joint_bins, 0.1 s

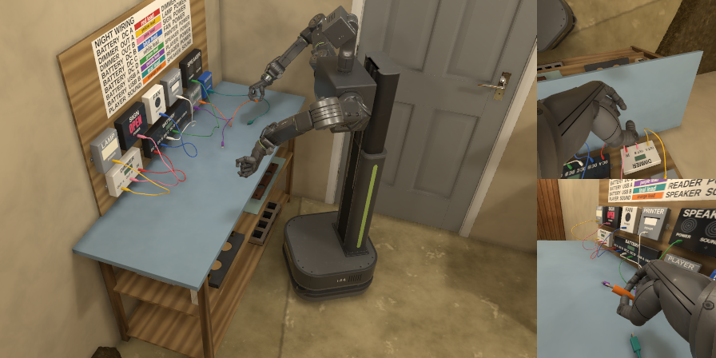R joints 56 111 -98 124 21 17 86, 344 -359 914, 20 57 -80, 97 2 25, 0, tips 14 30 90, 16 47 91, 6 37 52, -9 35 47, -18 35 43. L joints -46 137 25 130 40 -49 -69, 525 246 993, 98 8 -19, 19 1 98, 12, tips 14 -22 91, 14 -57 91, 5 -36 62, -8 -34 56, -18 -33 50. Torso joints 710. Base. Camera 714 1647 2120, -17 -75 -64, -98 20 3

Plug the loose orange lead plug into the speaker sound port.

137 131 130 131 144 114 137 1 128 128 128 128 128 128 128 128 128 128 128 128 128 128 128 128 128 128 128 128 128 128 38 128 128 128 128 128 128 128 128 128 128 128 128 128 128 128 128 128 128 128
